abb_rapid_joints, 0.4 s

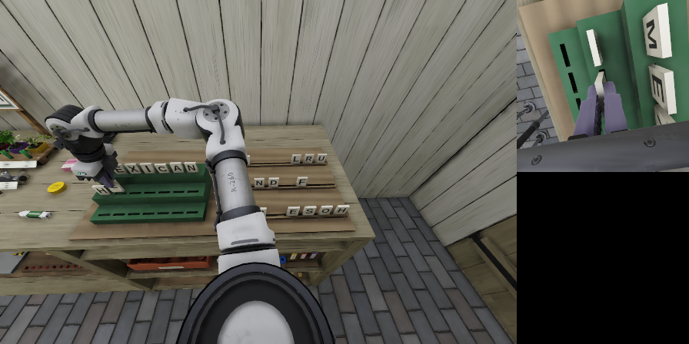R joints -5 105 -95 84 -74 75 -3, 631 466 143, 0 19 -98, 100 1 0, 6. Torso joints 625. Base. Camera 249 -3 595, 67 -2 -74, -3 -100 0
MoveAbsJ [-5.0,105.1,-95.4,84.1,-73.8,75.3,-2.7], vmax, fine, tool0;
g_MoveTo 5.9;
Set_torso [624.8];
Set_base [0.0,0.0,0.0];

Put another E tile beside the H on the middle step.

MoveAbsJ [-4.9,104.4,-96.0,84.4,-74.4,74.5,-2.6], vmax, fine, tool0;
g_MoveTo 0.0;
